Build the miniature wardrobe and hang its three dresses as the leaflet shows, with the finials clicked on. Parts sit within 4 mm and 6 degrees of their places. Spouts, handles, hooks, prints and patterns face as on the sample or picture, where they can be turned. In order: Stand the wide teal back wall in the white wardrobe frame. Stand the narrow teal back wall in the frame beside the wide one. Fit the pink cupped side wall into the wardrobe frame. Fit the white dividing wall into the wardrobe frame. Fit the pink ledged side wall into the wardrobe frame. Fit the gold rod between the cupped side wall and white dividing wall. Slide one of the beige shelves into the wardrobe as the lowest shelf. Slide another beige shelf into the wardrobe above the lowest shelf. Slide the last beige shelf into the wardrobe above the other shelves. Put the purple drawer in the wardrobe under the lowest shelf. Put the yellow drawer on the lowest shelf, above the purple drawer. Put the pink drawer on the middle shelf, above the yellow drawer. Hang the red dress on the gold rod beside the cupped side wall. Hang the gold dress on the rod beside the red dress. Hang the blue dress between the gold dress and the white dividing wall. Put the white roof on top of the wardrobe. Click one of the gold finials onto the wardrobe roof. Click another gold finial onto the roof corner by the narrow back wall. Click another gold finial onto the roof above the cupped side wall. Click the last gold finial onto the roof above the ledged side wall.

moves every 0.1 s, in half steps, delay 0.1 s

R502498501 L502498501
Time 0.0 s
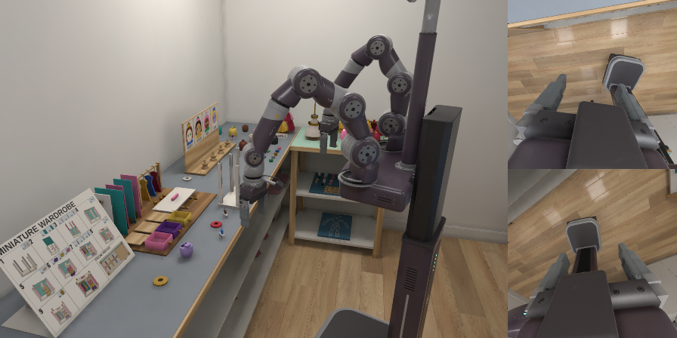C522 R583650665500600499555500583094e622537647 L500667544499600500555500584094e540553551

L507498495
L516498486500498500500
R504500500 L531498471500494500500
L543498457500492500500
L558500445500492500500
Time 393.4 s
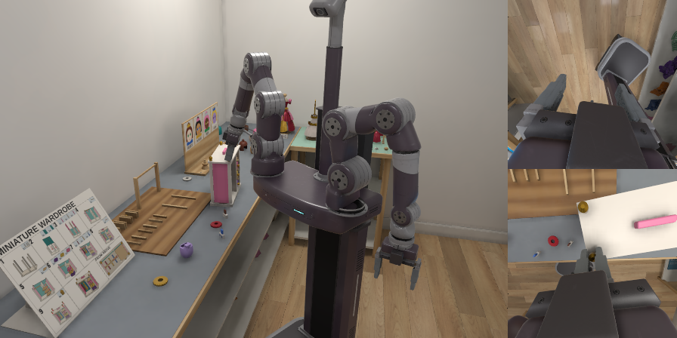C522 R472659664474596504514499599014e505550621 L607693494500600500414500551094e594568507

R496522500
R494524499498500499500
R494524499
R494522499
R494518499498500499500
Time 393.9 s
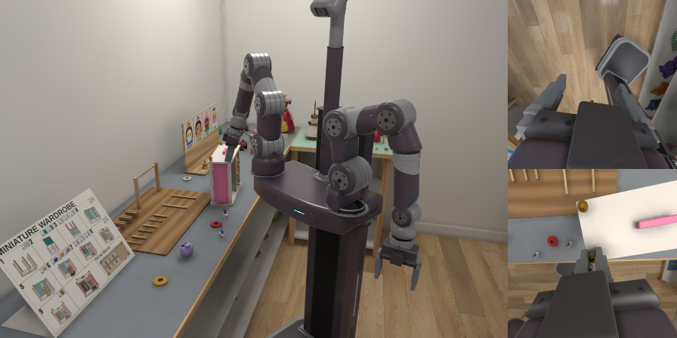C522 R472661664473596504514499599014e504550622 L608693494500600500414500551094e594568507

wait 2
R496512500
R496506498
R496502498
R498498499
R498496499
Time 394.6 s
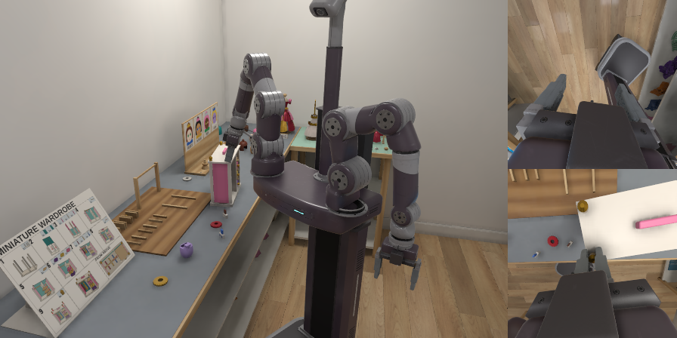C522 R472661664473596504514500599014e504550622 L607693494500600500414500551094e594568507

R498494499
hold
hold
R499498497
R499500497500500500514
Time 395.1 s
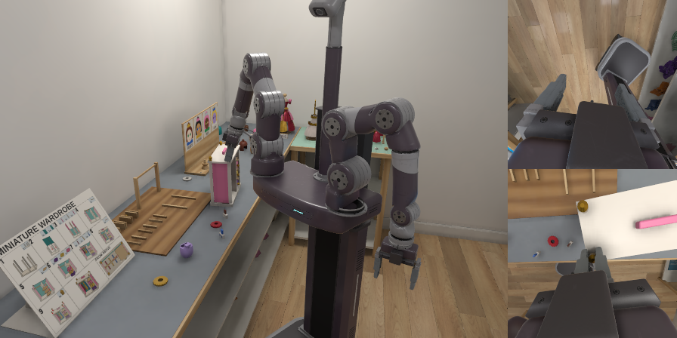C522 R471661664474596504514500599014e504550621 L607692494500600500414500551094e594568507

hold
hold
hold
hold
hold
R501488498
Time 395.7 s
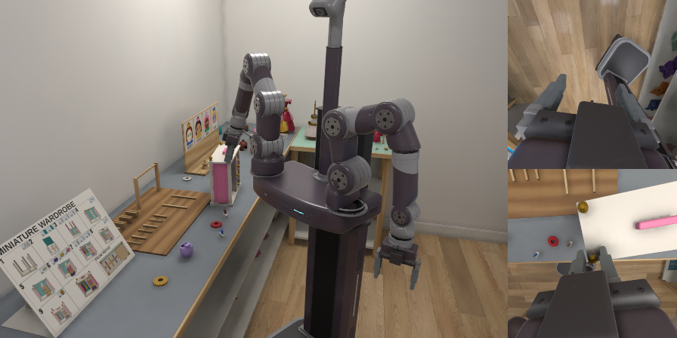C522 R471661664474596504514500599028e504550622 L607693494500600500414500551094e594568507

R499472497
R493460496
R482456495
R464468490501502498500
R444482487503504499484
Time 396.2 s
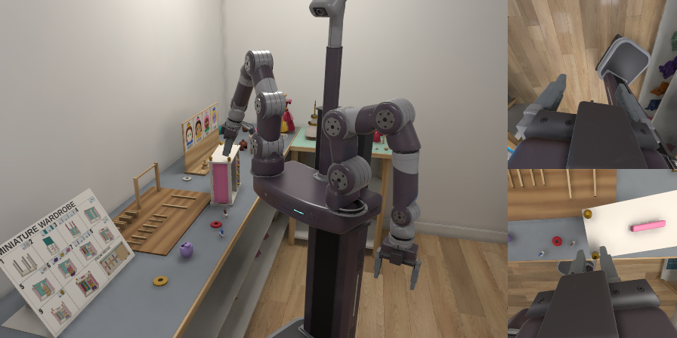C522 R469652663474596504514500599028e506547617 L607693494500600500414500551094e594568507

R423494480504504502500
R409502475504504502500
R403514470504506505500
R402526467504506509500
R404538468503506511500
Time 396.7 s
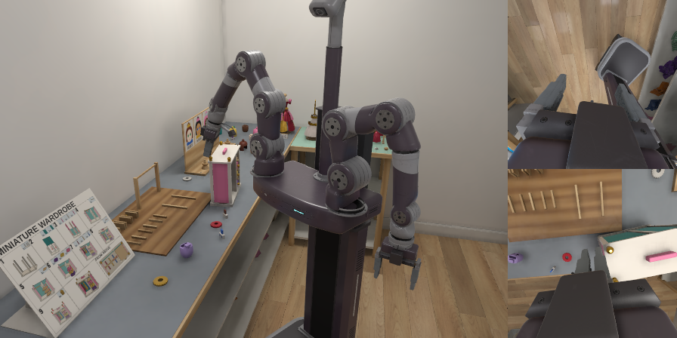C522 R446653657473596509519496598012e498547616 L607693494500600500414500551094e594568507

R407544467502504510500
R406546469502504510500
R407548472502502510500
R407548472500502509500
R407546474501502507500
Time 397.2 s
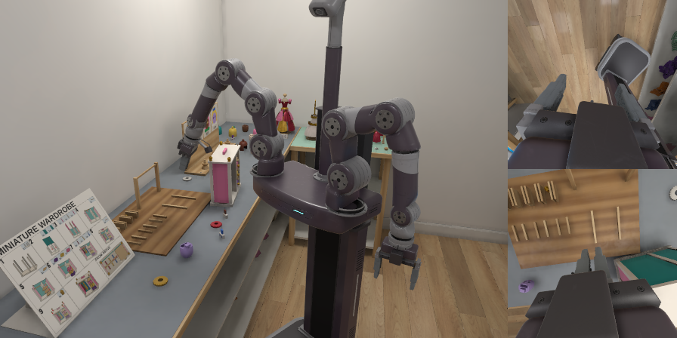C522 R421666648467594512523496597012e480555620 L607693494500600500414500551094e594568507

R406546476501502507500
R405546475498502508500
R407546474499500506500
R406548476499500506500
R406548476499500506500
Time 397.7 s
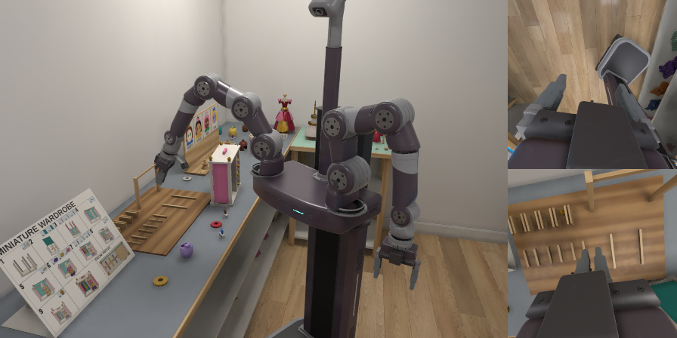C522 R396679642463592512525497597012e460569621 L607692494500600500414500551094e594568507

R408548477501500507500
R408546477501502507500
R408546477499502506500
R409546480499500506500
R415544481499500506500
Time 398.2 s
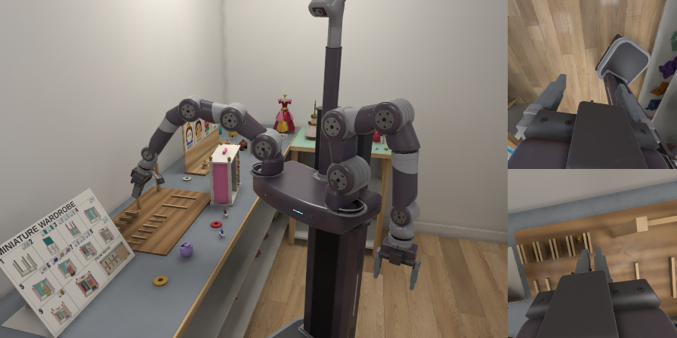C522 R370693635459591512526499597012e444589618 L607692494500600500414500551094e594568507

R431536485499500506500
R447528488
R463518492500500504500
R478510495
R488506496
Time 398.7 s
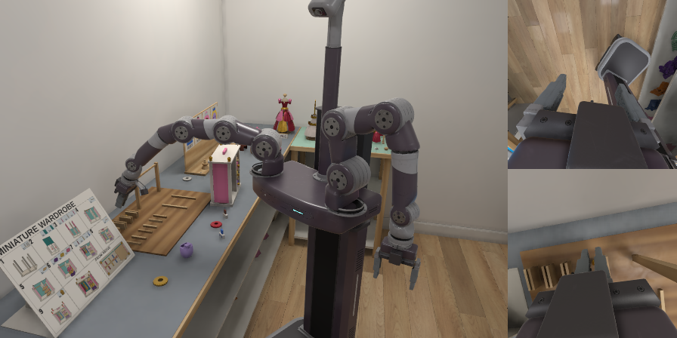C522 R355701632457590511526501597012e437608615 L607692494500600500414500551094e594568507

R495502497
R498500499
hold
R502498501
hold
hold
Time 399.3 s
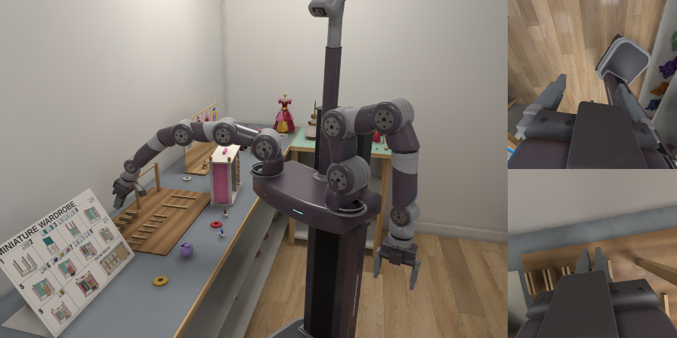C522 R353702631456589511526501597012e436611615 L607692494500600500414500551094e594568507

hold
hold
R504496500
hold
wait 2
R503510499500500500488
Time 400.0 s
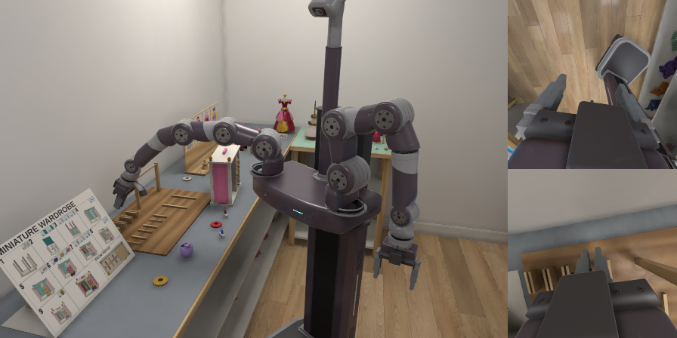C522 R354702631456589511526501597012e436611615 L607692494500600500414500551094e594568507

R505524498
R505532498
R504536500
R503534499
R503528499
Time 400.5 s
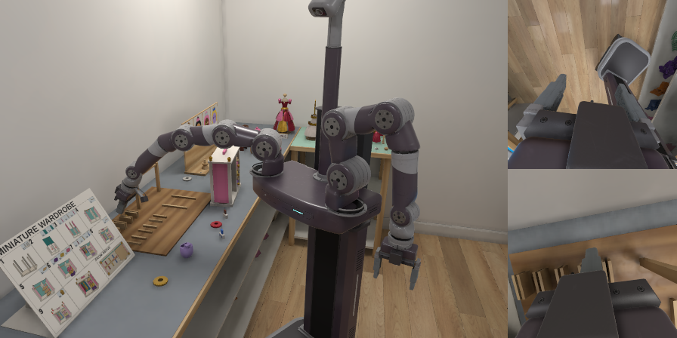C522 R355710631456589511526501597000e436616615 L607692494500600500414500551094e594568507

R508516497
R516504495
R522498493
R524498492
R526498493
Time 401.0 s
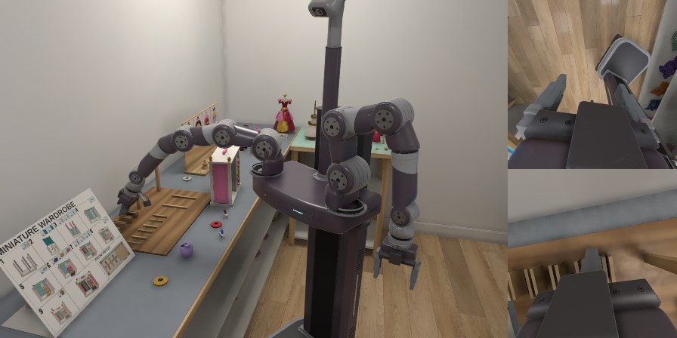C522 R358714630456589511526501597000e436617615 L607692494500600500414500551094e594568507

R526498493
R526498493
R529498492
R529498492
R527498491
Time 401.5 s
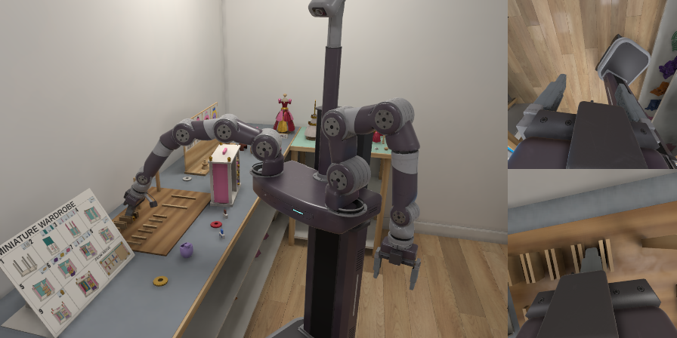C522 R365713629456589511526501597000e437611614 L607692494500600500414500551094e594568507

R526498493
R526498493
R521498495
R513494496
R506482497
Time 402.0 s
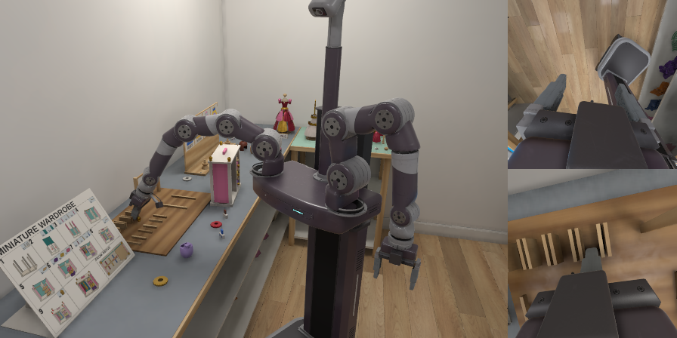C522 R371713627456589511526501597000e439607613 L607693494500600500414500551094e594568507

R503470499
R503468499
R503474499
R503482499
R500488500
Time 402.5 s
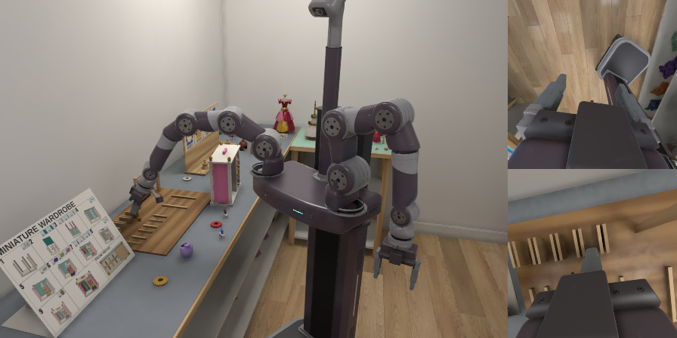C522 R372707627456589511526501597000e441601613 L607693494500600500414500551094e594568507

hold
hold
hold
hold
R505496498499500497530
R510494498499500493500
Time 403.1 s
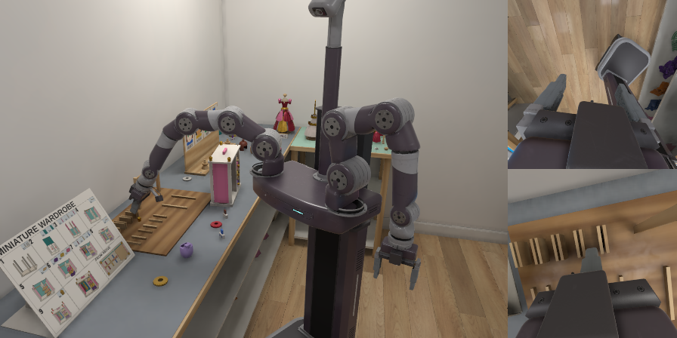C522 R372706627457589511526501597000e441600613 L607693494500600500414500551094e594568507

R514492498498500486500
R515488497496500482500
R516488495494500481500
R513490496495500484500
R511492497497500489500
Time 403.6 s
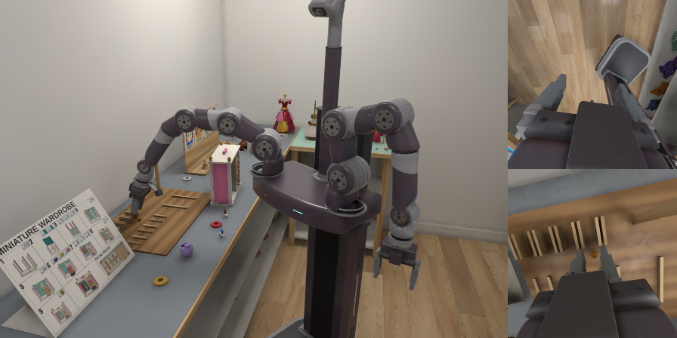C522 R375704626470595508526500597030e440598613 L607693494500600500414500551094e594568507

R508494497497500494500
R504494500497500496500
R503496499499500497500
hold
hold
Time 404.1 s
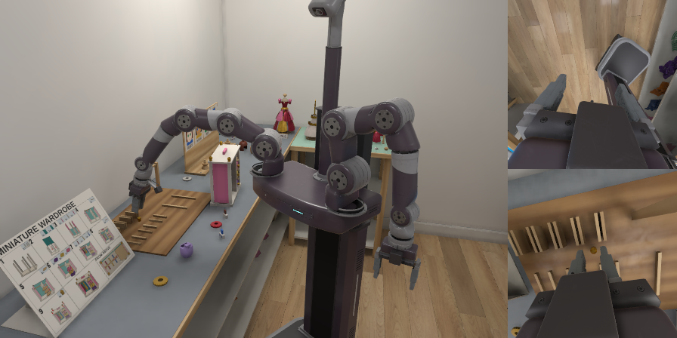C522 R376703626475597506526501597030e440597614 L607692494500600500414500551094e594568507

hold
R502512501
R502526501501502498500
R503534499
R501536498
R501532498
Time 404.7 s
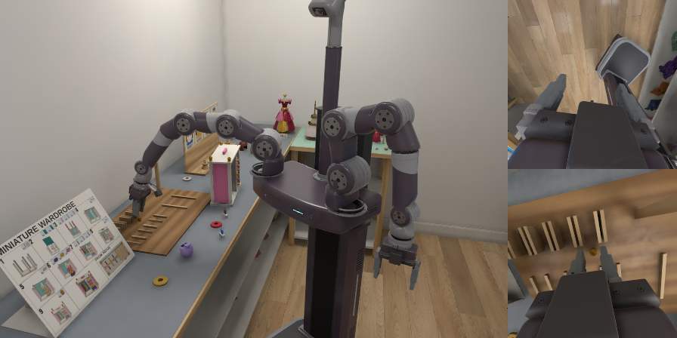C522 R376708626476597507527500596030e438602614 L607692494500600500414500551094e594568507

R503522499
R502512501
R502506501
R501502498
hold
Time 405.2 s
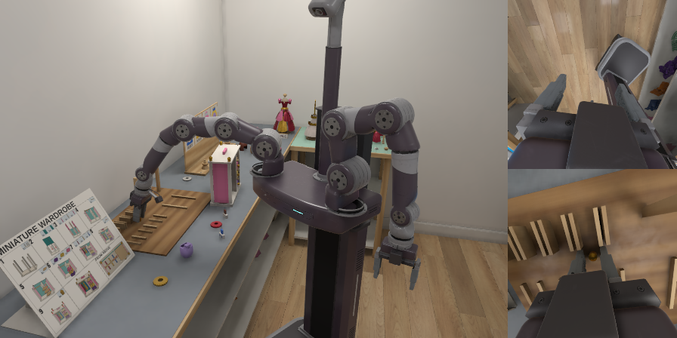C522 R376714626476597507527500596030e437607614 L607692494500600500414500551094e594568507

hold
R502496501500500500470
hold
hold
hold
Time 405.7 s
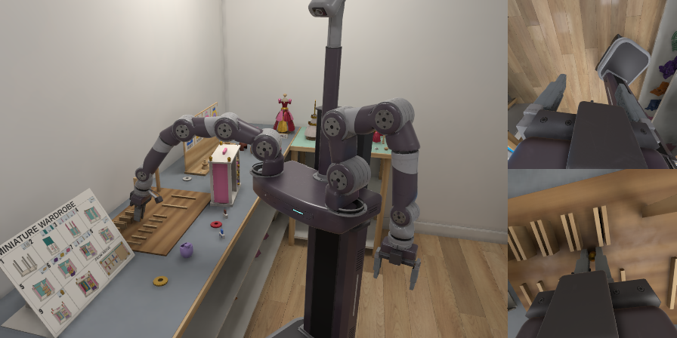C522 R376714626476597507527500596014e437607614 L607693494500600500414500551094e594568507

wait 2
R501486498
R503470499
R504454502
R507444504
R518446514
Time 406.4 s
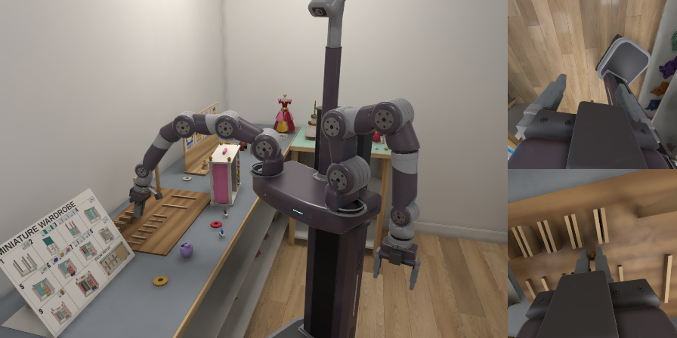C522 R376709626475597507527500596014e438602614 L607692494500600500414500551094e594568507

R531452527
R546450542500498500500
R557448555
R563444560
R565442561501498498500
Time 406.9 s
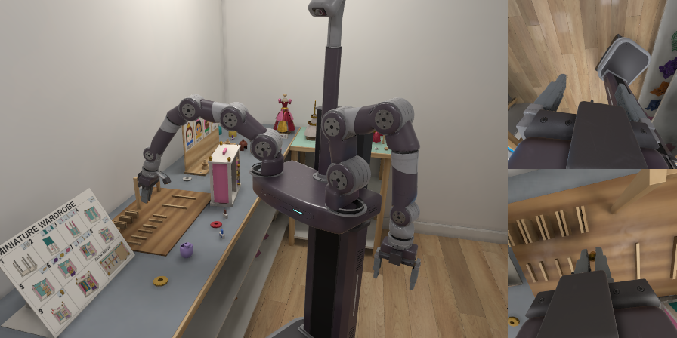C522 R386694635475597506526500597014e446586619 L607692494500600500414500551094e594568507

R565442561
R567444562
R567444562501498498500
R567444562
R569446563501498498500
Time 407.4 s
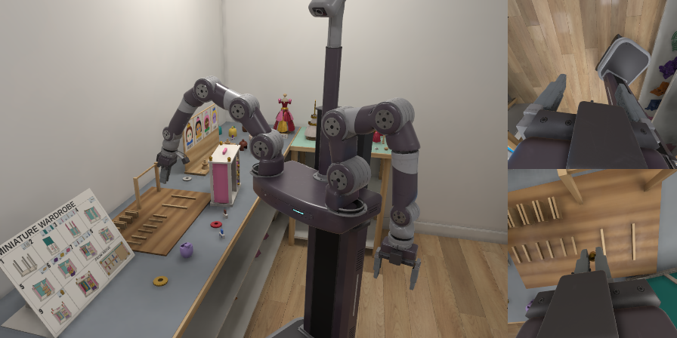C522 R403679652475597506524500597014e460571627 L607693494500600500414500551094e594568507

R569448563
R568448565501498498500
R568450565
R568452565500496500500
R571452564
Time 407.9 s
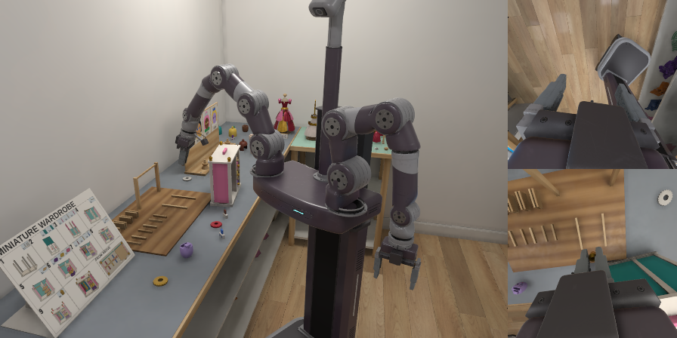C522 R421664670474596506523500597014e475561633 L607693494500600500414500551094e594568507

R571454564501498498500
R572456565501496498500
R574460566
R573466567501498498500
R576472567501496498500
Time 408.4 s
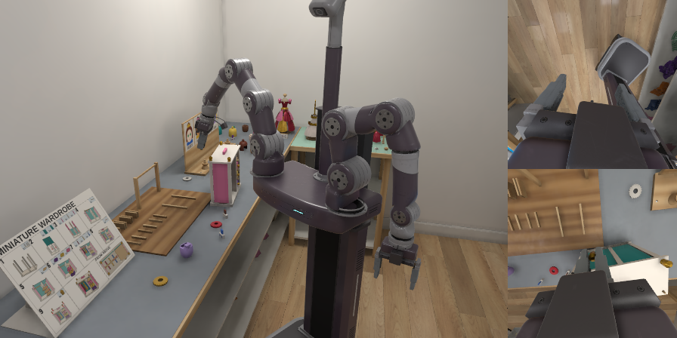C522 R441652688473596505519501598014e488556638 L607693494500600500414500551094e594568507

R580480567
R581492565501498498500
R583504561501496498500
R582516559
R576522553501498498500
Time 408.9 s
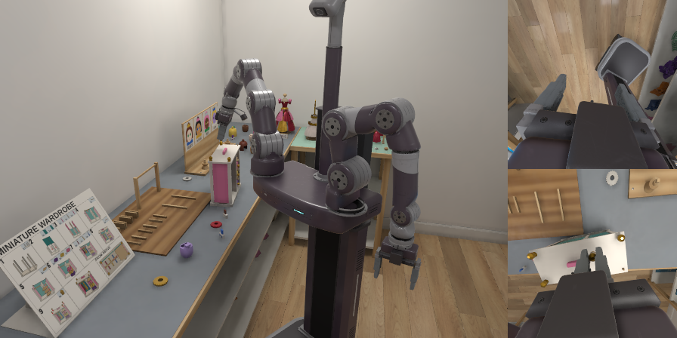C522 R462649706473596504516501599014e498559646 L607693494500600500414500551094e594568507

R564522542501498498500
R550518533
R534512522
R521506511
R511502506
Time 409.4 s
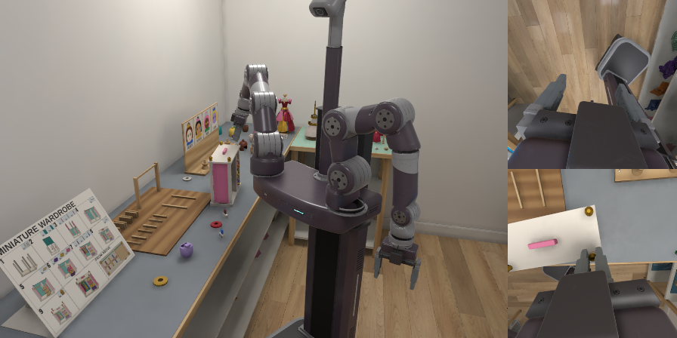C522 R478654717474596503514501599014e504565655 L607692494500600500414500551094e594568507

R505502503500498500500
hold
hold
hold
hold
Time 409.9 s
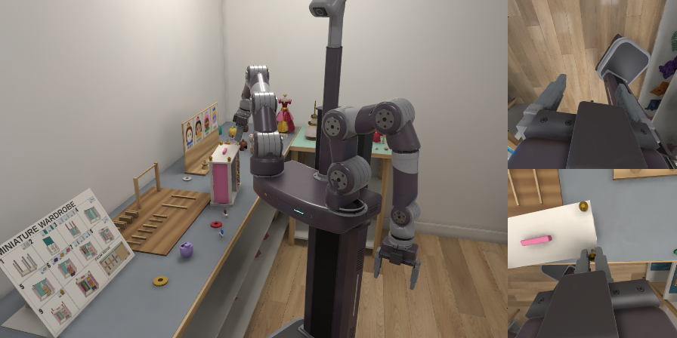C522 R480655719474596503514501599014e505566656 L607692494500600500414500551094e594568507

hold
hold
R497498496
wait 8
R496506495
R493512496
R495514497
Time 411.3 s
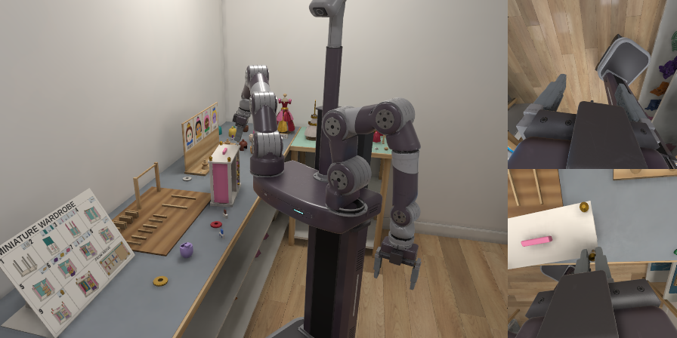C522 R479656718474596503514500599014e505566656 L607692494500600500414500551094e594568507

R498514499
R501512498
R501506498
R499502497
hold
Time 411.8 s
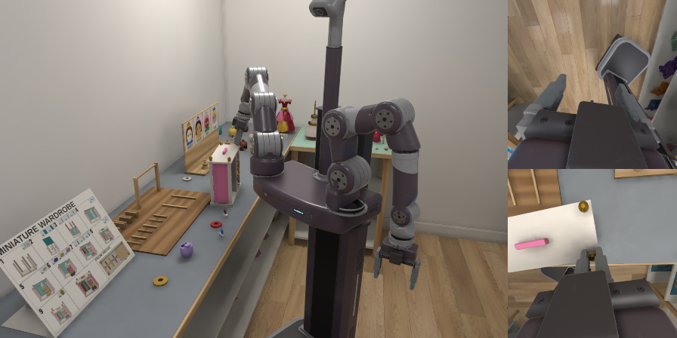C522 R479659718474596503514501599014e504567657 L607692494500600500414500551094e594568507

hold
R499504497
R499510497
R497514496
R496520498
R496524498
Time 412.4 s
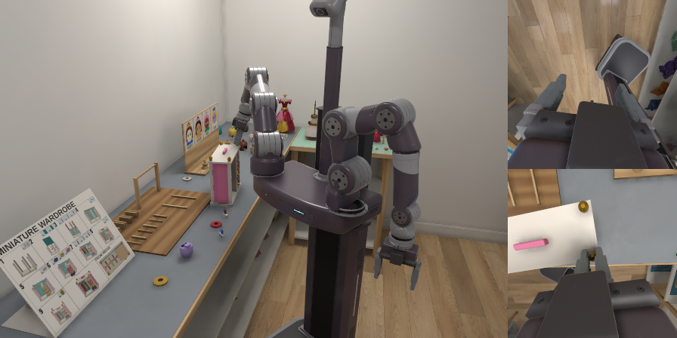C522 R479660718473596504514500599014e504568658 L607693494500600500414500551094e594568507

R495526497
hold
hold
hold
R497512496
R499506497
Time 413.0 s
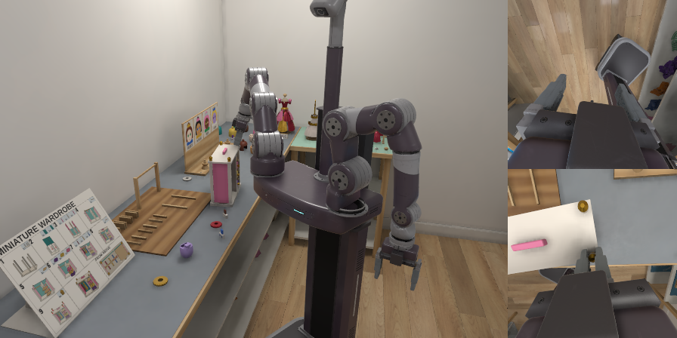C522 R479661718473596504514500599014e504568658 L607693494500600500414500551094e594568507

R499502497
R500496496
R500494496
R499494497
hold
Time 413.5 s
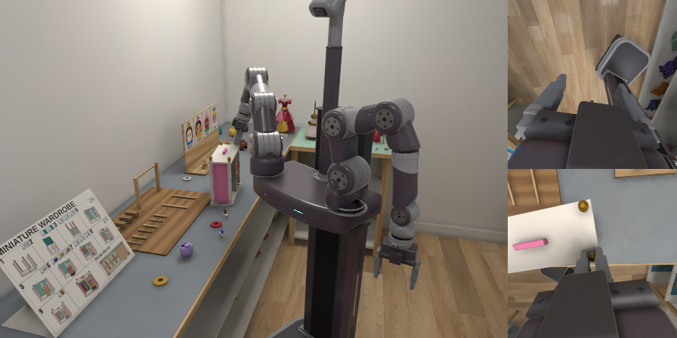C522 R479660718474596503514500599014e504568657 L607692494500600500414500551094e594568507

R499496497
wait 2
R499500497
R499504497
R498504499
R498502499500500500511
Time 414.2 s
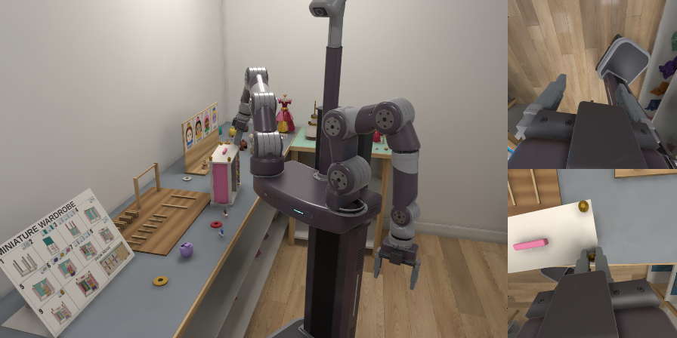C522 R479660718474596503514500599014e504568658 L607692494500600500414500551094e594568507

hold
hold
hold
R501496498
R501488498
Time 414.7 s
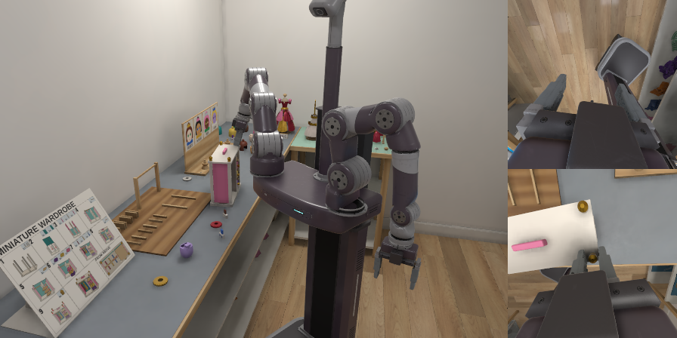C522 R479661718474596503514501599025e504568658 L607692494500600500414500551094e594568507

R499480497
R500478496
R502482496
R504488497500502500500
R504494497
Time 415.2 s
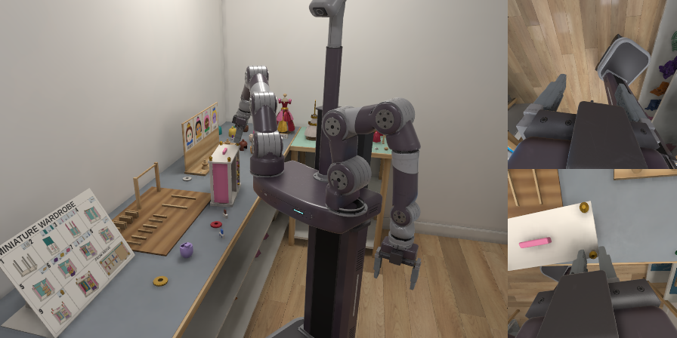C522 R479657718474596503514500599025e504566656 L607692494500600500414500551094e594568507

hold
hold
R499498497500500500475
hold
hold
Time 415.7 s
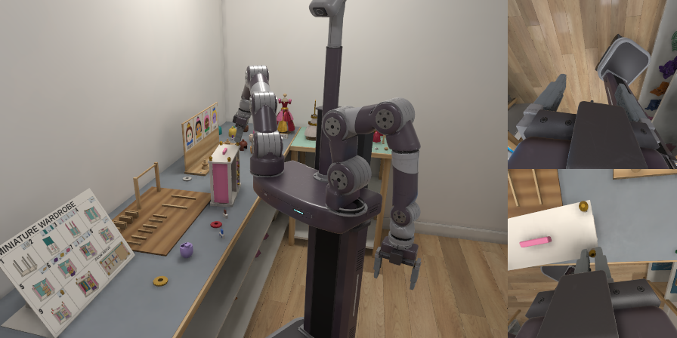C522 R480656718474596503515501599000e505566656 L607692494500600500414500551094e594568507

hold
R499500497
R499504497
R499508497
R497514496
R496520498
R496524498
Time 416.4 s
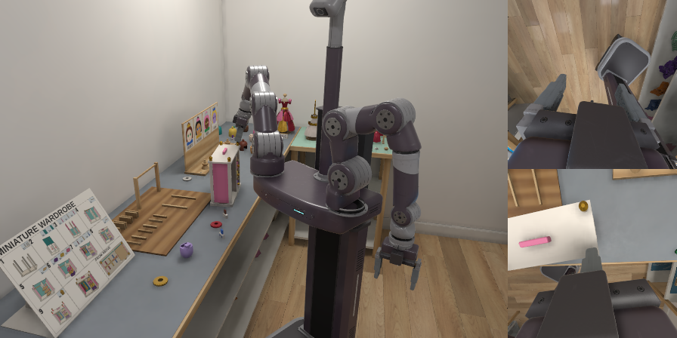C522 R480656718473596504515500599000e505566656 L607693494500600500414500551094e594568507

R495528497
R494532499
R494532499
hold
hold
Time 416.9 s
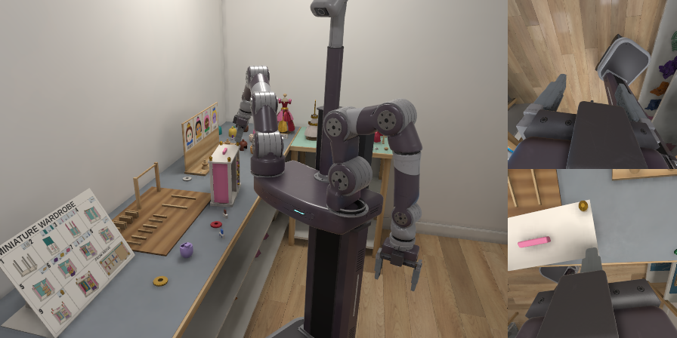C522 R480657718473596505515499599000e505567657 L608693493500600500414500551094e594568507

R495522497
R496514498
R497506496
R499500497
R499498497
R499496497500500500525
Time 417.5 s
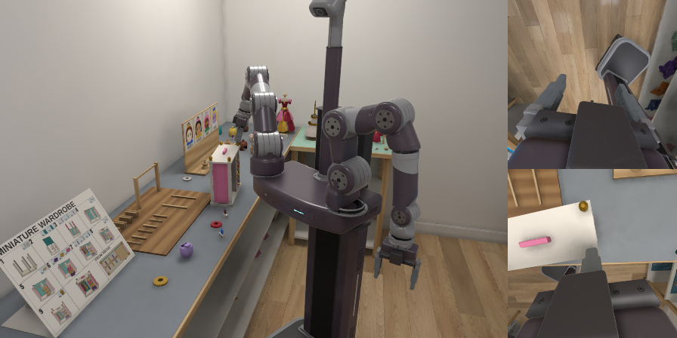C522 R480657718473596503514501599000e505566656 L607693494500600500414500551094e594568507

hold
hold
hold
hold
hold
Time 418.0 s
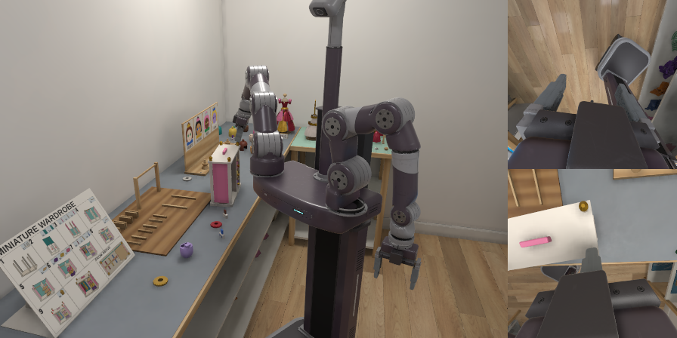C522 R480656718473596503514501599002e505566656 L607692494500600500414500551094e594568507

hold
R499506497
R496512498
R496514498
R496512498
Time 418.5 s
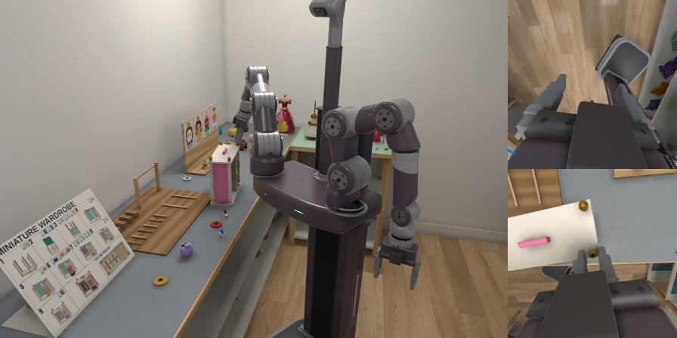C522 R479658718473596503514501599025e504567657 L607692494500600500414500551094e594568507

R496508498
R496504498
hold
hold
R499498497500500500475
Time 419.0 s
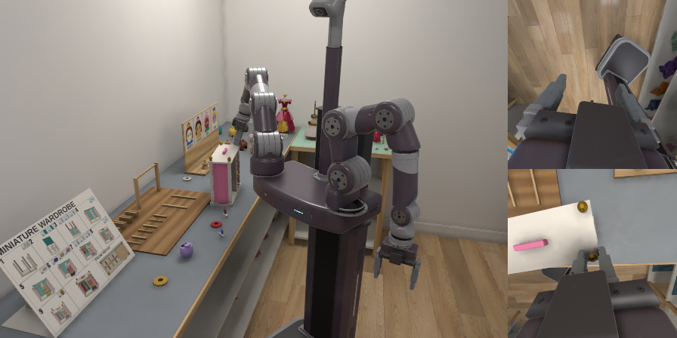C522 R479660718473596503514501599025e504568658 L607692494500600500414500551094e594568507

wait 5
R501496498
hold
R501494498
R499492497
hold
